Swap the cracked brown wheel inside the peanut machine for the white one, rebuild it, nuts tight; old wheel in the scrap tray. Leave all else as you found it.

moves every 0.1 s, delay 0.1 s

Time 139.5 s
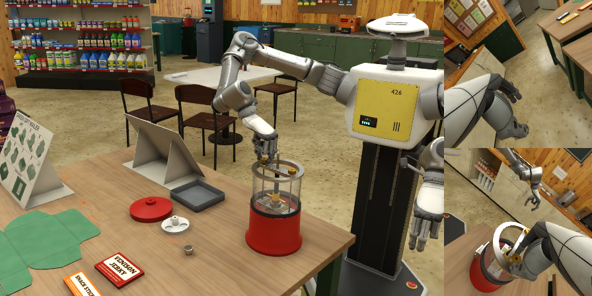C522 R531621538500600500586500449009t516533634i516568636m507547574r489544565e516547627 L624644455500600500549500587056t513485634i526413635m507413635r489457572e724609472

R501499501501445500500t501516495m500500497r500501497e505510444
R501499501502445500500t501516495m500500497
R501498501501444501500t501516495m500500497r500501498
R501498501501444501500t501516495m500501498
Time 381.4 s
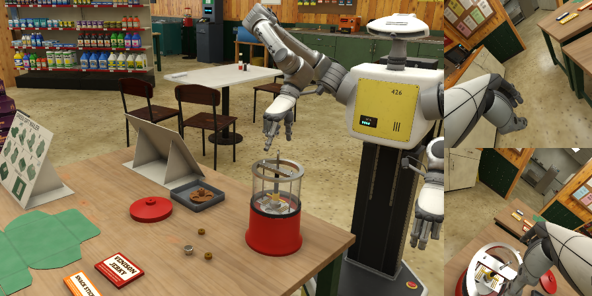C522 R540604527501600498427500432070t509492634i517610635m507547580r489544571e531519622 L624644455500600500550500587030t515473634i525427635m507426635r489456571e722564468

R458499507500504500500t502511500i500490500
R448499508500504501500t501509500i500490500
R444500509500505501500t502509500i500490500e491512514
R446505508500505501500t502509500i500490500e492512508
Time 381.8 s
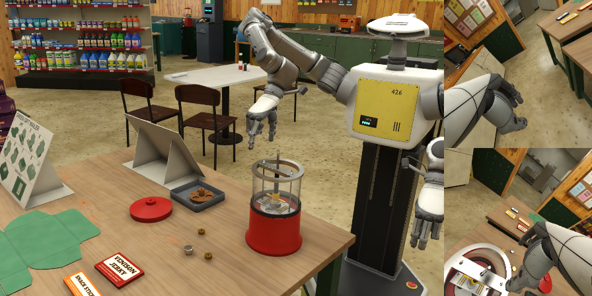C522 R522604530501600499423500436051t511505634i516597636m507547580r489544571e527524629 L624644455500600500550500587030t515473634i525427635m507426635r489456571e722564468

R449515508500505500500t502510500i500490500e490516503
R456527507499505501500t502509500i500490500e489519497
R465540506499505501500t502509500i500490500e490520490
R474548504500505501500t501508500i500495500
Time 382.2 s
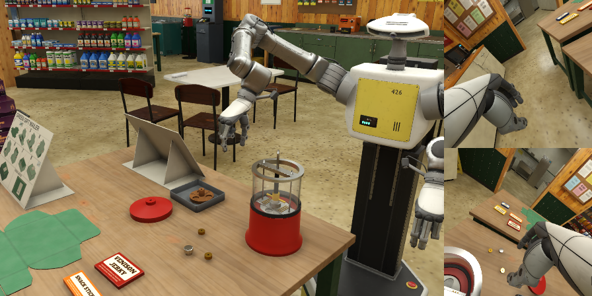C522 R502612533501600499419500441033t513517634i516585636m507547580r489544571e523530629 L624644455500600500550500587030t515473634i525427635m507426635r489456571e722564468

R479552503500505501500t501506500i500495500
R481553503500505501500t499500499i500493499
R482554504499505501500t500498500i500498500
R482553503499504501500t500501500i500499500e492527477
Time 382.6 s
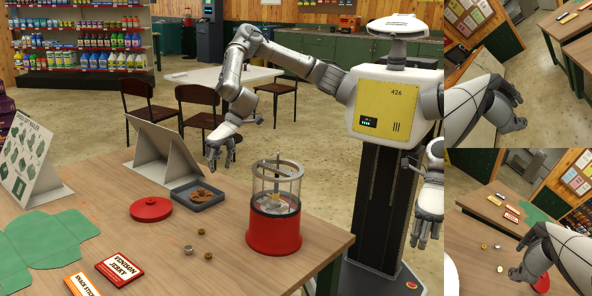C522 R492633534500600500415500447024t514522634i517577635m507547580r489544571e519540623 L624644455500600500550500587030t515473634i525427635m507426635r489456571e722564468

R482553503500504501500t500506499i500494499r500500499e493529477
R483553503500505500500t500501500i500499500r500499500e494532476
R482554503500505500500t500501500r500499500e495534477
R484552502499504501500r500500501
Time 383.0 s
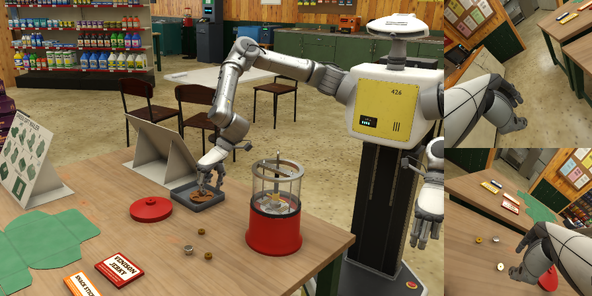C522 R484655535501600500412501453020t514524634i517575635m507547580r489543571e516552614 L624644455500600500550500587030t515473634i525427635m507426635r489456571e722564468

R488550502499503501500
R493544502499502501500
R497534501
R500521500
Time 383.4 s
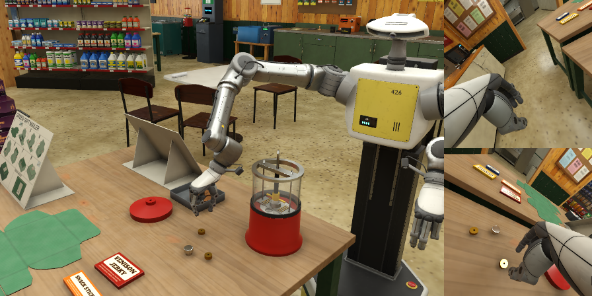C522 R479675536500600500410500456021t514524634i517577636m507547580r489543572e515565608 L624644455500600500550500587030t515473634i525427635m507426635r489456571e722564468

R502509500
hold
hold
R501499500
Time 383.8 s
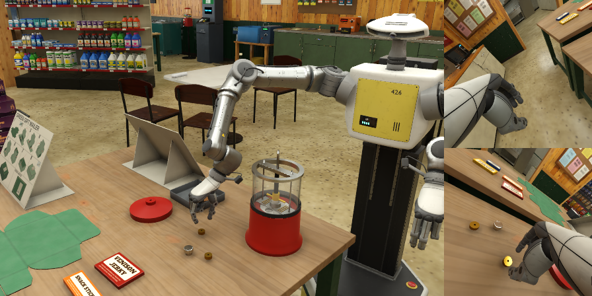C522 R479679536500600500410500456021t514524634i517577636m507547580r489543572e515567607 L624644455500600500550500587030t515473634i525427635m507426635r489456571e722564468

hold
hold
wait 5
R498507499500501500500
R496515497
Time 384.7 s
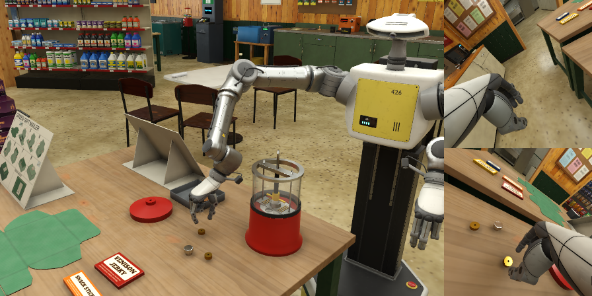C522 R478680535500600500410500457021t514524634i517577636m507547580r489543572e515567607 L624644455500600500550500587030t515473634i525427635m507426635r489456571e722564468

R496521497
R498520499
R500517500500500500500
R501511501
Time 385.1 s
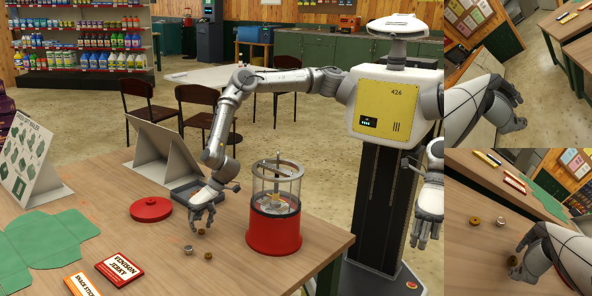C522 R477688534500600500410500457021t514524634i517577636m507547580r489543572e516573604 L624644455500600500550500587030t515473634i525427635m507426635r489456571e722564468

R501505501
R501501501
hold
hold
R501499501t501503500i500496500
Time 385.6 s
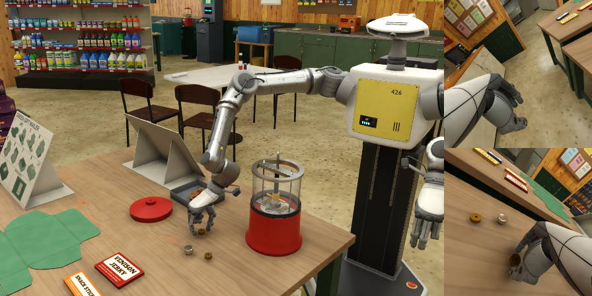C522 R477690534500600500410500457021t514524634i517577636m507547580r489543572e516576603 L624644455500600500550500587030t515473634i525427635m507426635r489456571e722564468

Rt501505500i500495500
Ri500494500
Rt501504501i500494500
Rt501503501i500494500
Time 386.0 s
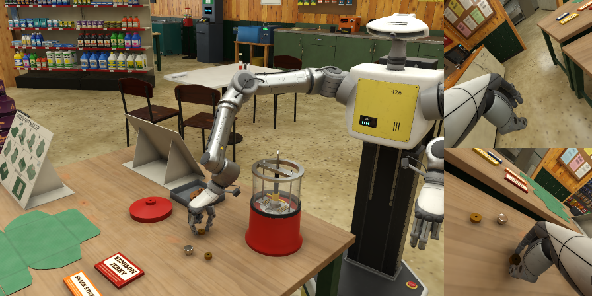C522 R477690534500600500410500457013t515529634i517571636m507547580r489543572e516576603 L624644455500600500550500587030t515473634i525427635m507426635r489456571e722564468

Rt501504500i500494500
Ri500499500
Rt501508498i501492498m500500499r500500499
Rt501514496i502486495m500500497r500500497
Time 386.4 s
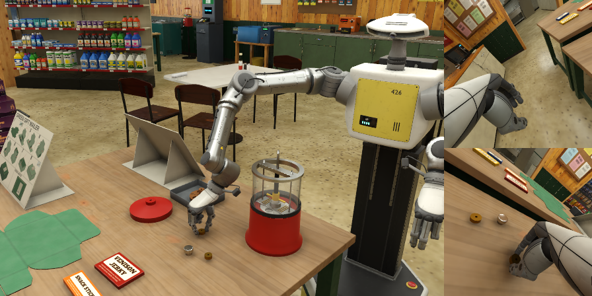C522 R477690534500600500410500457011t515531635i517569636m507547580r489543572e516576603 L624644455500600500550500587030t515473634i525427635m507426635r489456571e722564468

Rt502518494i503481493
R501495501t502517495m500500496r500500497
R501487501t502518495m500500497r500500497
R501474501t501518495m500500497r500500497
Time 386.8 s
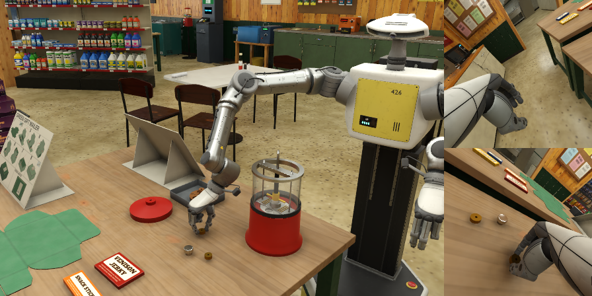C522 R477688534500600500410500457009t515531634i517566635m507547576r489543568e516574604 L624644455500600500550500587030t515473634i525427635m507426635r489456571e722564468

R503462501t502519494m500500497r500500497
R506454500t502519494m500500497r500500497e501468508
R510449499500501500500t502519494m500500497r500501497
R513447497t501518495m500500497r500501497
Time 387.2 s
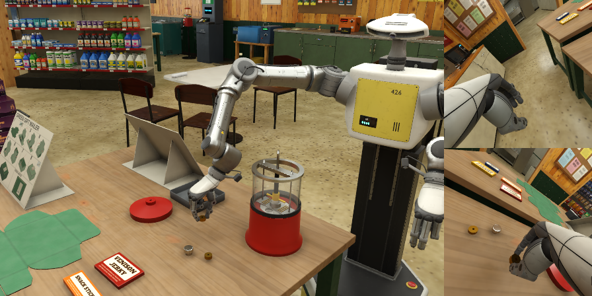C522 R479671534499600500410499457009t515532634i517567635m507547572r489544564e516561608 L624644455500600500550500587030t515473634i525427635m507426635r489456571e722564468

R514446498501501499500t501518495m500500497r500501497
R514446498501501499500t501518495m500501497r500501498
R514446498t502518495
R514447498500501500500t502519494r500502499
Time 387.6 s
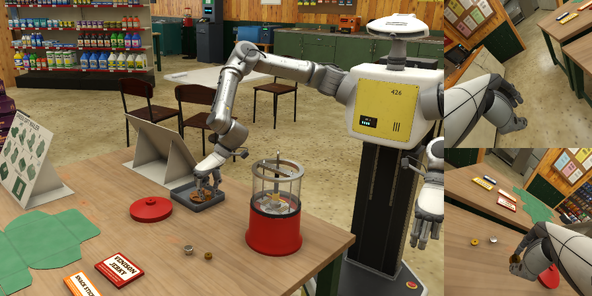C522 R484649533499600500409499459010t515531634i517567635m507548568r489545561e518548614 L624644455500600500550500587030t515473634i525427635m507426635r489456571e722564468

R514446497t502519494m500501499e508473508
R514446497501502499500t502518495e509473507
R514446497t502518495e509476507
R514446497t502518495e509478508
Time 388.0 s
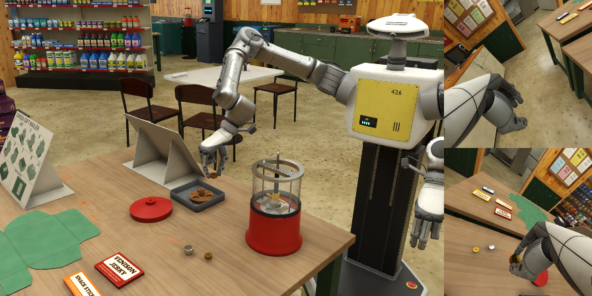C522 R490628531500600500408500461010t515532634i517567635m507549568r489547560e521536619 L624644455500600500550500587030t515473634i525427635m507426635r489456571e722564468

R515446498500501500500t502518495
R520450497t502518495
R529456494t502518494
R539467491501501499500t502519494
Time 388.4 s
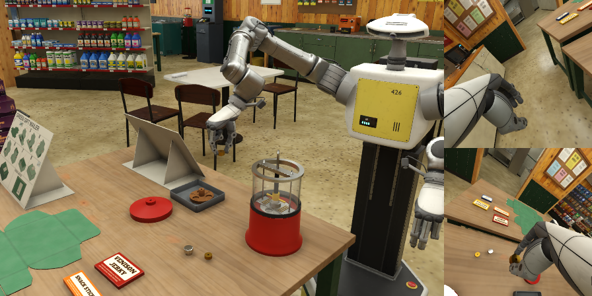C522 R498608529499600499408499461010t515531634i517567635m507549568r489547560e525527623 L624644455500600500550500587030t515473634i525427635m507426635r489456571e722564468

R547480489501502499500t502519494
R552490487t502518495e515484476
R554496487501501500500t502518495e516484473
R554498488500501500500t502518495e517487471
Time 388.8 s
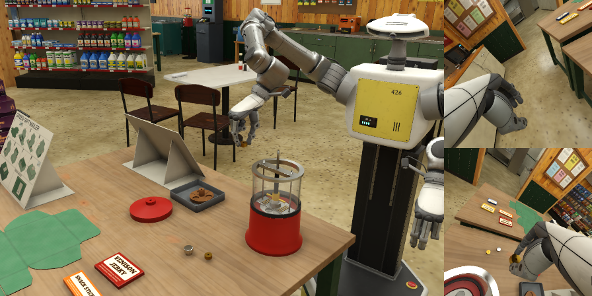C522 R515602525500600500407500463010t515532634i517567635m507549568r489547560e529522618 L624644455500600500550500587030t515473634i525427635m507426635r489456571e722564468

R554499489500501500500t502518495
R553500489t502518495
R552499489500501499500t502518495
R546499490t502518495
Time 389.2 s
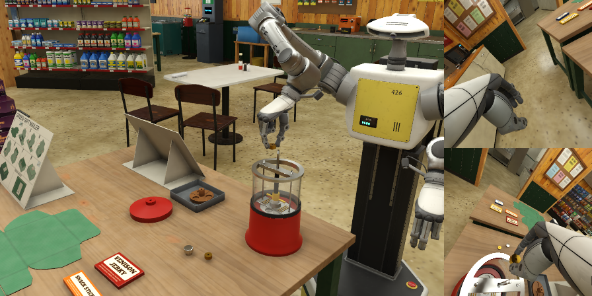C522 R540602519500600500406500465010t515531634i517567635m507549568r489547560e538516604 L624644455500600500550500587030t515473634i525427635m507426635r489456571e722564468

R537499492500501500500t502519495
R525504495t502519495e513497480
R512513499t502519494
R502523502t502518494
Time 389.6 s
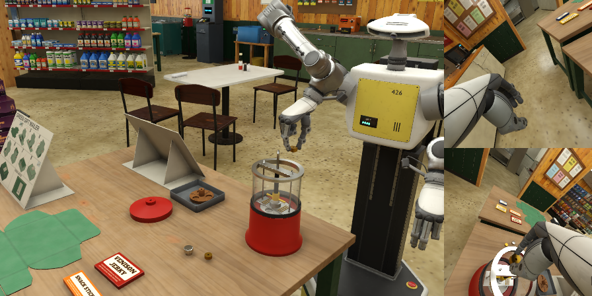C522 R551604516499600500406499466010t515532634i517567635m507549568r489547560e544514596 L624644455500600500550500587030t515473634i525427635m507426635r489456571e722564468

R498530502t502518494
R499528501500500499500t502518495
R501521501t502518495
R501511502t502518495
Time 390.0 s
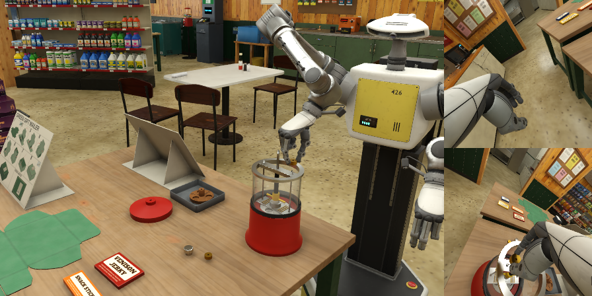C522 R551616516500600500406500466010t515532634i517567635m507549568r489547560e542519592 L624644455500600500550500587030t515473634i525427635m507426635r489456571e722564468

R500504502t502518495
Rt502518495
Rt502519495
R500499502t502519495
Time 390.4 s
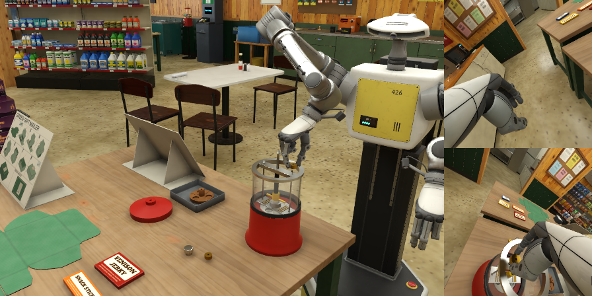C522 R551617516500600500406500466010t515532634i517567635m507549568r489547560e542520591 L624644455500600500550500587030t515473634i525427635m507426635r489456571e722564468

Rt502518494
Rt502518494
Rt502518494
Rt502518495
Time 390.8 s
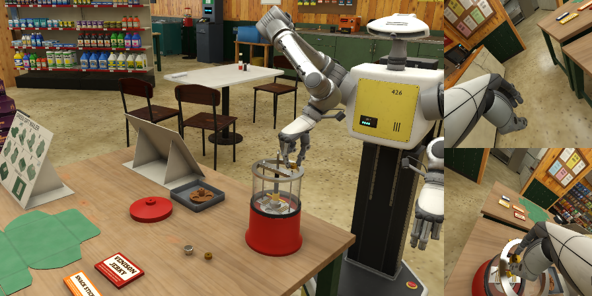C522 R551617516500600500406500466010t515532634i517567635m507549568r489547560e542520591 L624644455500600500550500587030t515473634i525427635m507426635r489456571e722564468

Rt502518495
Rt502518495
R499500502t502518495
Rt502518495
R499499502t502519495
Rt502519495
Rt502519494
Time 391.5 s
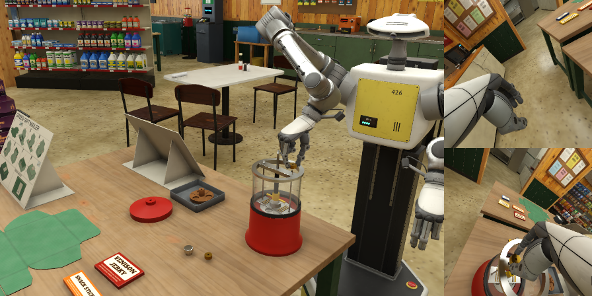C522 R551617516500600500406500466010t515532634i517567635m507549568r489547560e542520591 L624644455500600500550500587030t515473634i525427635m507426635r489456571e722564468

Rt502518494
R500501501t502518494
R500503501500500501500t502518495
R500505501
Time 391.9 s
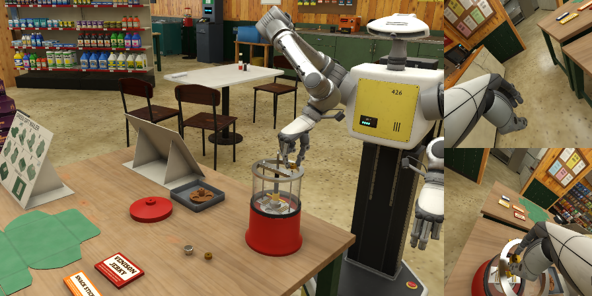C522 R551618516500600500406500466010t515532634i517567635m507549568r489547560e542520591 L624644455500600500550500587030t515473634i525427635m507426635r489456571e722564468

R500505502
R500504502
R500504502
R500504502
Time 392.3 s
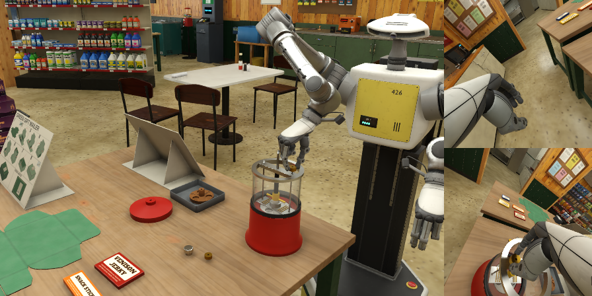C522 R551620516499600500406499466010t515532634i517567635m507549568r489547560e542521590 L624644455500600500550500587030t515473634i525427635m507426635r489456571e722564468

R500504502
R500502501
hold
hold
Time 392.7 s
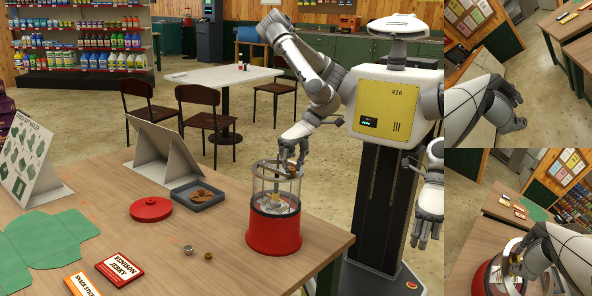C522 R551621516499600500406500466010t515532634i517567635m507549568r489547560e542522589 L624644455500600500550500587030t515473634i525427635m507426635r489456571e722564468

R500499502500505500500
R500499502499513500500e507501489
R499499502499529500500
R500499501500544500500
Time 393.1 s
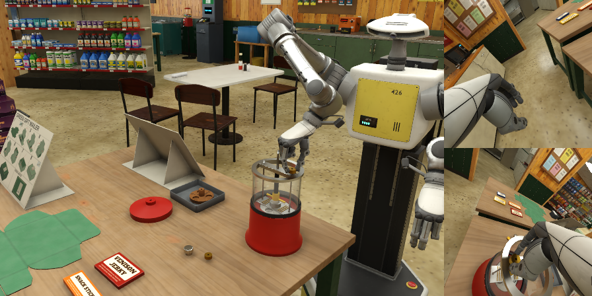C522 R550621516500600500401500485010t515531634i517567635m507549568r489547560e544522585 L624644455500600500550500587030t515473634i525427635m507426635r489456571e722564468

R500499501500552500500e518515465
R500499501500554500500
R500499502500553500500
R500499502500553500500
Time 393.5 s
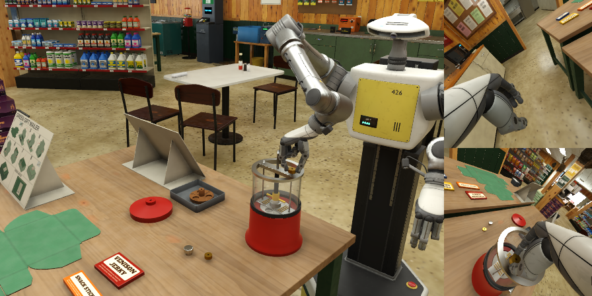C522 R550621517500600500417500556010t515532634i517567635m507549568r489547560e550528573 L624644455500600500550500587030t515473634i525427635m507426635r489456571e721564468

R500499502500553500500e502525481
R500499502500554500500
R500499502500554500500
R500500502500553499500
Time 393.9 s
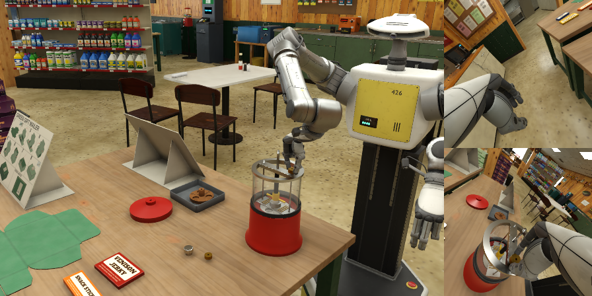C522 R551621517499600501479499598010t515532634i517567635m507549568r489547560e548538568 L624644455500600500550500587030t515473634i525427635m507426635r489456571e722564468

R500499502499553499500e484522502
R500499502499553499500
R500499502499553500500
R500499502499554499500e476508521
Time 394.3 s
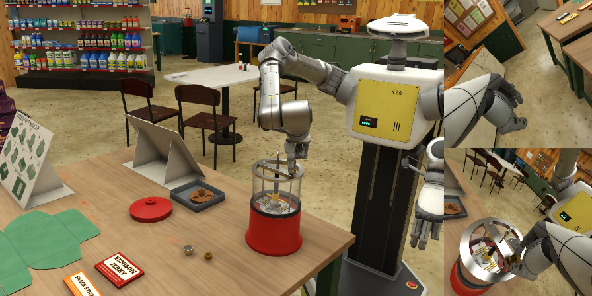C522 R551621517499600501551500586010t515532634i517567635m507549568r489547560e541544572 L624644455500600500550500587030t515473634i525427635m507426635r489456571e722564468

R500499502499554499500
R499499502499554499500
R500499502499553499500
R500499502499553499500
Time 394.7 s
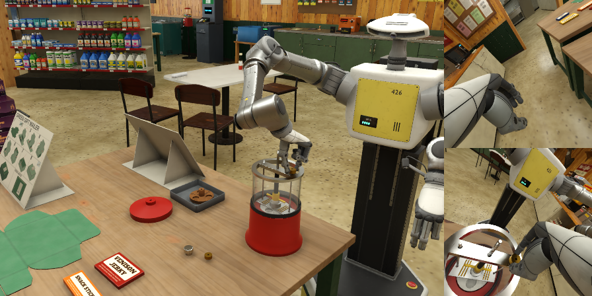C522 R551621517499600501596500527010t515532634i517567635m507549568r489547560e531543586 L624644455500600500550500587030t515473634i525427635m507426635r489456571e722564468

R500499501498554499500e482487544
R499499502498554500500
R499499502498554500500e487489544
R500499502498550500500
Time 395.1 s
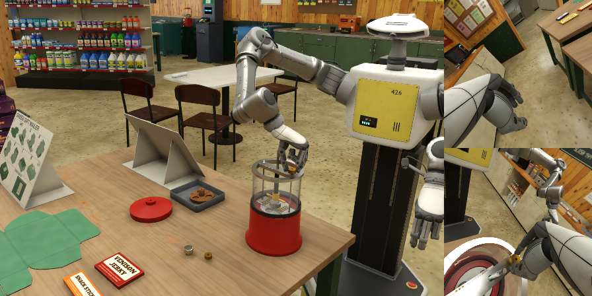C522 R551621516500600501588501453010t515532634i517567635m507549568r489547560e525536603 L624644455500600500550500587030t515473634i525427635m507426635r489456571e722564468

R500499502498533499500
R500499502
hold
hold
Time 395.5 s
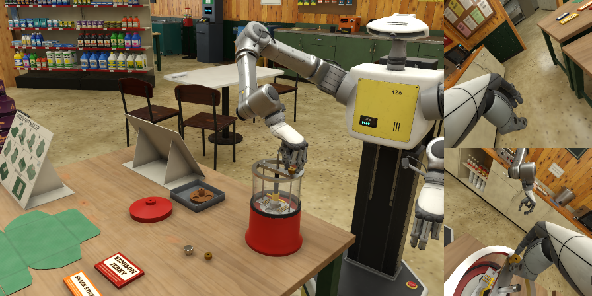C522 R551621516501600500571500430010t515532634i517567635m507549568r489547560e525534609 L624644455500600500550500587030t515473634i525427635m507426635r489456571e722564468

R500499502499498500500t502514496i501487496
R500499502500493500500t501505499i501495499
R499499502500475501500t500499500i501500500
R499499501500456501500i501500500
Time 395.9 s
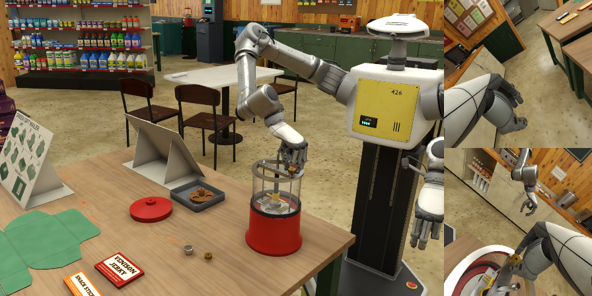C522 R551621517500600500581500442011t515532634i517569636m507549568r489547560e524536607 L624644455500600500550500587030t515473634i525427635m507426635r489456571e722564468

R500500501500446500500t500499500i500500499
R500500501501444500500t500498500
R501500501501444500500t500496500i500501499
R501499501501444500500t499495500i500505500m500499504r500499503e525513447
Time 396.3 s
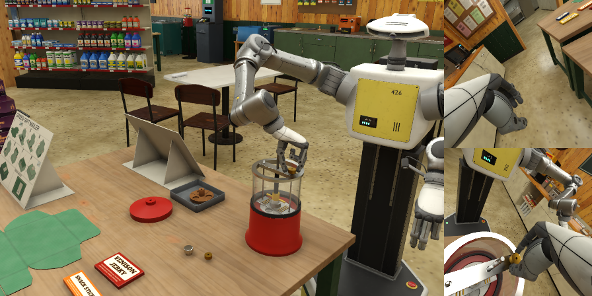C522 R551621517501600499599500515015t515529634i517571635m507549568r489547560e527545591 L624644455500600500550500587030t515473634i525427635m507426635r489456571e722564468

R501499502501444501500i499505500m500498507r500499506
R501498501501443502500i499503500m500498508r500499506
R501499501501444502500m500499508r500499506
R500499501501444501500m500500502r500498505
